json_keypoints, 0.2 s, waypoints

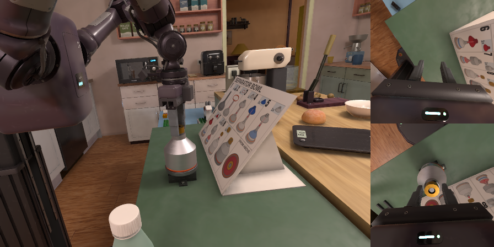R 381 -134 985, 0 0 -100, 51 86 0, 46. L 420 133 1002, 0 0 -100, 77 -64 0, 40. Base. Camera 291 -671 1179, 19 93 -32, 97 -22 -7
{"right": {"points": [380.9, -133.8, 1104.7, 363.9, -162.7, 984.9, 397.5, -106.1, 984.6]}, "left": {"points": [419.4, 132.5, 1122.4, 442.6, 113.5, 1002.4, 396.5, 151.7, 1002.4]}, "base": [0.0, 0.0, 0.000]}

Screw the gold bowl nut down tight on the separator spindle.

{"right": {"points": [381.0, -133.7, 1105.3, 369.1, -153.9, 985.4, 392.6, -114.6, 985.2]}, "left": {"points": [419.2, 132.5, 1122.3, 442.6, 113.5, 1002.4, 396.5, 151.7, 1002.3]}, "base": [0.0, 0.1, 0.000]}
